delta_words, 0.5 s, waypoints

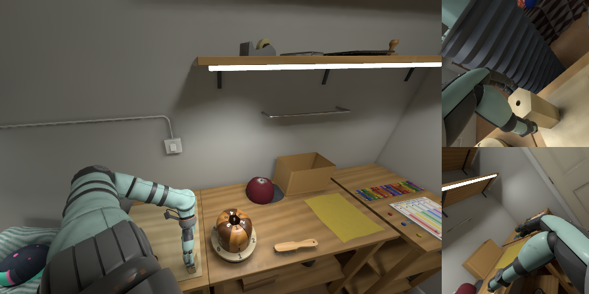R 420 462 -69, -25 2 97, 97 -6 25, 81, tips 13 -10 103, 18 89 104, 3 90 105. L -128 627 296, 1 100 -1, -26 1 96, 61, tips 12 -2 104, 18 -76 105, 3 -77 106. Base. Head 46 28. Camera 1538, -1 48 88, 100 1 0

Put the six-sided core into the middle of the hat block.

R right 1 tipaway 0i500500500 L right 0 tipaway 1 close 14t500492500i500508500m500508500 B500500500 E496499
